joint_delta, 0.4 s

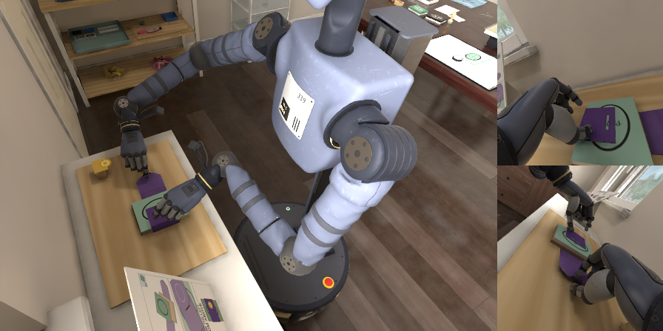R joints 41 51 -57 76 128 -64 -92, 500 -211 29, 2 41 -91, 4 91 41, 6, tips 16 32 124, 15 62 125, 7 44 74, -9 41 66, -21 39 60. L joints 20 7 -69 105 -47 -94 94, 473 -19 60, 57 -5 -82, -74 -47 -48, 25, tips 15 -19 125, 15 -74 125, 6 -43 75, -10 -40 67, -21 -39 60. Torso joints 649. Base. Camera 444 496 821, -26 -60 -76, -93 36 3

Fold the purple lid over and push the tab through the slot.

R449451559366655386347501t499499500i500501500m500500500r500500500l500500500 L500501498495499501501507t497507500i500500500m500500500r500500499l500500499 B500500500
